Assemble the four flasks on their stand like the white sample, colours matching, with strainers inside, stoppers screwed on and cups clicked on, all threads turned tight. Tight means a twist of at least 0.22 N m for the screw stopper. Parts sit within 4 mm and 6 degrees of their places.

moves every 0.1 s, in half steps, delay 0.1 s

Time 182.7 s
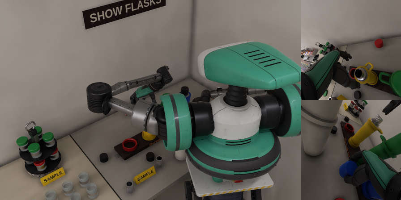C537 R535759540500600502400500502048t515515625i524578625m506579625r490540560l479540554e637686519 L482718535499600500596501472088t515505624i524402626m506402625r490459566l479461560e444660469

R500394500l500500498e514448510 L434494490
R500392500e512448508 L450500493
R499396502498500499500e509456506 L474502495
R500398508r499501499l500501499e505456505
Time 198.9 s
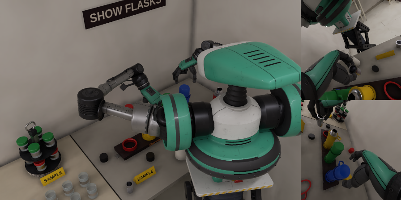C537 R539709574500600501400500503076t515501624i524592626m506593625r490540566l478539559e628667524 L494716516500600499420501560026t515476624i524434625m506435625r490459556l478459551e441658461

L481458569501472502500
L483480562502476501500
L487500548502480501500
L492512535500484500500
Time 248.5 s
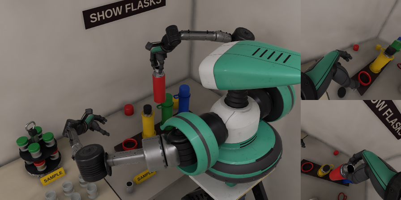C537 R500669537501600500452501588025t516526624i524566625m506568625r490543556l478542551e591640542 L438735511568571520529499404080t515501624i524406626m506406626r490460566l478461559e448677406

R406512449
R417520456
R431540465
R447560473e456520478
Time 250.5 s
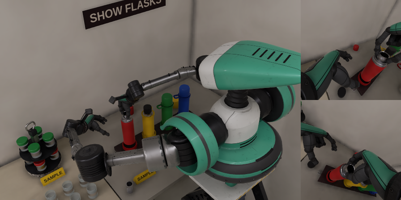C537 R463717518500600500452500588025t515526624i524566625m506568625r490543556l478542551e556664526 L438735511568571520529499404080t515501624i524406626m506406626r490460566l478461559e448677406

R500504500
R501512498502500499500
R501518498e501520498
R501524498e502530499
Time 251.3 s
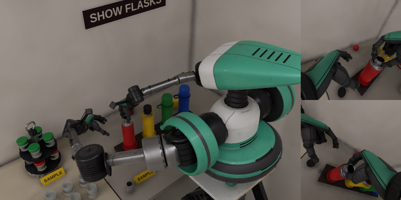C537 R463725518500600501452499588025t515526624i524566625m506568625r490543556l478542551e556671526 L438735511568571520529499404080t515501624i524406626m506406626r490460566l478461559e448677406

R500506500
R500500500
R500500500
hold
hold
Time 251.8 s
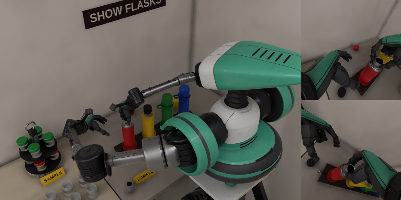C537 R463726518500600501452499588025t515526624i524566625m506568625r490543556l478542551e556671526 L438735511568571520529499404080t515501624i524406626m506406626r490460566l478461559e448677406

Rt500521493i499489496m500489496
Rt500507498i500496499m500496499 Lt500496500i500502500m500502500
Rt500499500i500501500m500501500 L504500495499504502500t500491500i500507500m500508500
Ri499502500 L507500489499510504500t500488500i500511500m500512500
Rt501499500i499503500m500502500 L512498480498518508500t500495500i500510500
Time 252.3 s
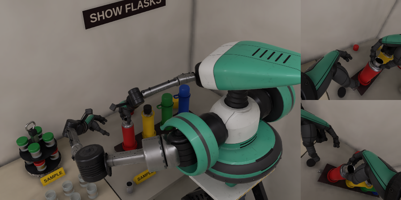C537 R463726518500600501452499588028t514524624i524567625m506569626r490543556l478542551e555671525 L438735510568571519527499404070t515495624i524410626m506411626r490460566l478461559e448677406

Rt501500500i500501500 L515498475497524512500t500495500i500504500
R502486501t501497500i500504500m500504500 L519498468498530514500t500499500i499500500m500501500
R506470502t500491500i500509500m500509500r500498504l500498504 L522500465500532515500t500493500i499502500m500503499r500500499
R517458505500498500500t500487500i500514500m500514500r500499504l500499503 L521500460500534516500t500499500i500502500m500501500r499500500
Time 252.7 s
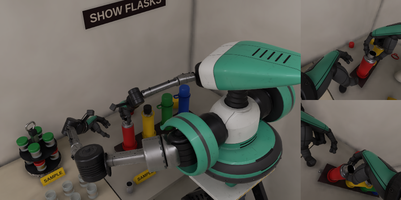C537 R463725518500600501452499588032t515523625i524569625m506571626r490543556l478542551e556671526 L441735505564576508512499401057t515490624i524417626m506418626r490460566l478461559e447676405

R533456509t500489500i500512500m501510500r500498507l501498506 L524500459500536516500t500496500m500502500r499500500
R555462517500496500500 L526500459500536516500t500501500m500499500r500500501
R576470525500494500500t500500499i500501500m500499500r500500504l500500503 L528502460502536515500
R593476532500492500500t500496500i500504500m500503500r500500502l500500502e584486558 L526504459504536516500
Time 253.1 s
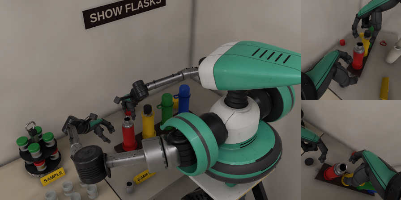C537 R470717520500600501450499587058t515510625i524583625m506584626r490541563l479539557e561667531 L445735496555583493487500401052t515486624i524418626m506420625r490460566l478461559e447675403

R605480535500492500500t500490500i500509500m500509500r500500502l500500502e598486558 L526506459504536516500
R609484534498492499500t500486500i500514500m500514500e608490552 L524506459504536516500
R611492533499492498500e611498543 L526510457504536516500
R609490534499492498500r500500501e617496534 L526506459508536515500
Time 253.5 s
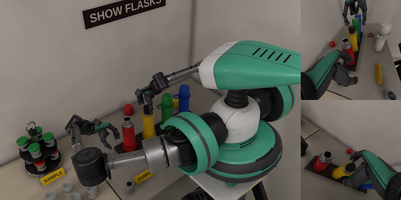C537 R490713526499600501445498584075t515502625i524592626m506592626r490541565l479539559e581665543 L450737487542589483462500407054t515487624i524419626m506419625r490460566l478461559e448673399

R608494536501492498500e620496523 L524510457509536513500e502490478
R610496536501492498500e629496515 L524512457509536513500
R611496534498492499500e631496500 L524512457509536513500
R607508533499492498500e629504490 L527516455509536511500
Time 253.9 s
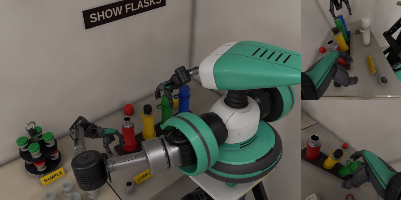C537 R513711533499600502441498580085t515497624i524597625m506597626r490541566l479539559e606664548 L454739478527594479440500420054t515487624i524419626m506419625r490460566l478461559e448672394

R601516532501494498500e624504478 L524514457511536511500
R592540529501494498500 L525518455512536509500
R580558526498494499500 L525520455512536509500
R572576524498494499500 L525522455514536508500
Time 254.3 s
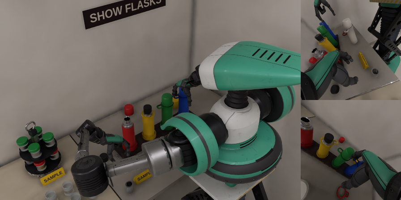C537 R534715540500600502437498577085t515496624i524597625m506597626r490541566l479539559e632666544 L459742469514597482421500439054t515487624i524419626m506419625r490460566l478461559e450671388

R568584523500494500500 L523522454514536508500
R567590520 L523524454515534506500
R565592520500496500500 L522522456513534506500
R559594518500496500500 L522524458514532504500
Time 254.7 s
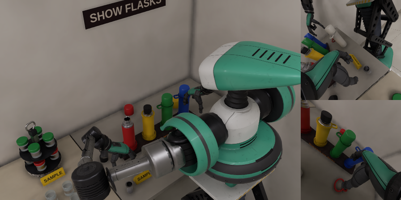C537 R548732545500600501434499575085t515496624i524597625m506597626r490541566l479539559e649669535 L464747460505599490408500461054t515487624i524419626m506419625r490460566l478461559e452671382

R552596516500496500500 L518522465512528503500
R542590514 L514524473510522503500
R534580511500498500500 L507522481506516502500
R525562509 L505514489
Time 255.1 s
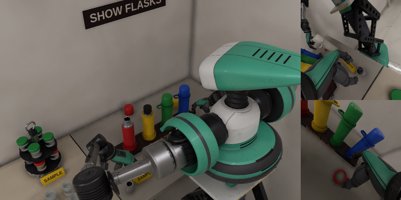C537 R560754548500600501431499573085t515496624i524597625m506597626r490541566l479539559e656672530 L468753452500600499402500482054t515487624i524419626m506419625r490460566l478461559e454670377

R515544504 L501504496500502500500
R506524502
R502508501
hold
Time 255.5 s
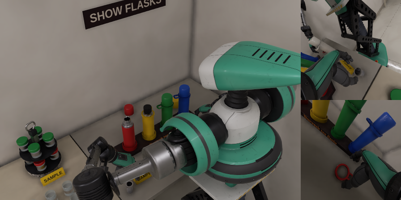C537 R563762549500600501431499572085t515496624i524597625m506597626r490541566l479539559e656674530 L468754451500600499401500484054t515487624i524419626m506419625r490460566l478461559e454670377

hold
hold
R500506500e495496505
R500516500502498501500t500501500i500498500m500499500
R498526499t500506501m500498500r500500499
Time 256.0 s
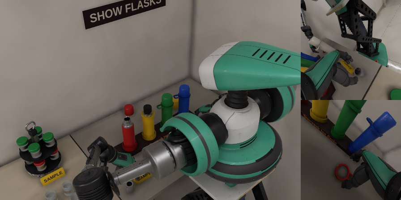C537 R563763549500600501431499572085t515496624i524597625m506597626r490541566l479539559e655673530 L468754451500600499401500484054t515487624i524419626m506419625r490460566l478461559e454670377

R501534498502500501500t500501500m500499500r500499500
R501536498
R500538500
R501534498
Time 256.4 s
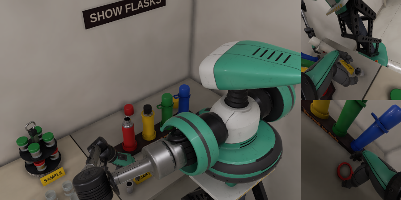C537 R563770549499600502431498572082t515498624i524595626m506596626r490540566l479539559e652676532 L468754451500600499401500484054t515487624i524419626m506419625r490460566l478461559e454670377

R498526499t500503500i500498500m500498500
R500516500t500504501i500499500m500499500r500501500
R500508500t500509501i500497501m500497500r500501498l500500499
Rt501515501i500495501m500495500r500500497l501500497
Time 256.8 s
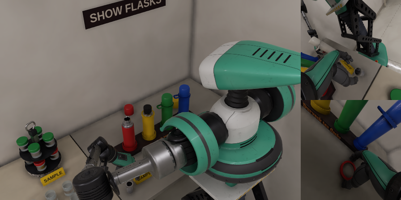C537 R563774549499600503431498572082t515498624i524594626m506595625r490540566l479539559e651678533 L468754451500600499401500484054t515487624i524419626m506419625r490460566l478461559e454670377

Rt501515501m500494500r500500497
Ri500496500r500500497
Rm500497500r500500497l501500498
R501508502501500502500t501506500i500499499m500499500r500500497l500500498
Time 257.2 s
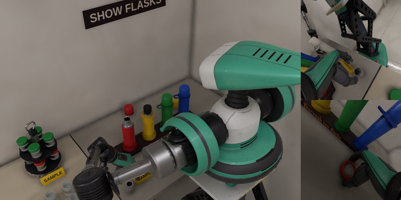C537 R563774549500600502431498572072t514503625i524590626m506590625r490540563l479539557e651678533 L468754451500600499401500484054t515487624i524419626m506419625r490460566l478461559e454670377

R501506502t501503500i500501499r500500497l500500498
R501502502t501506500i500499500m500499500r499501498l500501498
Rt501512500i500496500m500496500
Rt501513500i500495500r500501498l500501498
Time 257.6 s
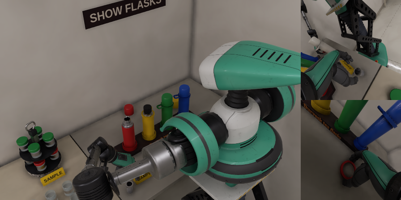C537 R563774549499600502431498572069t515505625i524589626m506589625r490541559l479540554e651678533 L468754451500600499401500484054t515487624i524419626m506419625r490460566l478461559e454670377

Rt500513500i500495500m500496500r500501498
Rt500512499i500495500m500495499l500501498
Ri500494500r500501499
Rt501512499m500494499r500501499
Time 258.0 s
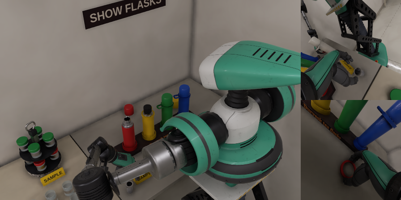C537 R563774549499600502431498572061t515509625i524586626m506586625r490541557l478541552e651678533 L468754451500600499401500484054t515487624i524419626m506419625r490460566l478461559e454670377

R499500502i499494499
R498490499t501513500i499494500r499501499
R496476499
R488454497
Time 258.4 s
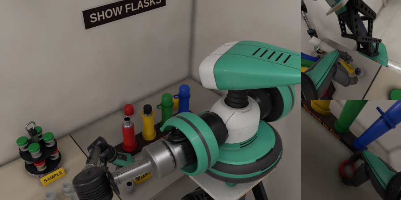C537 R563773549499600502431498572061t515509625i524585625m506586625r490543556l478541551e651678532 L468754451500600499401500484054t515487624i524419626m506419625r490460566l478461559e454670377

R481434495
R468418489500498500500
R456408486
R448402484
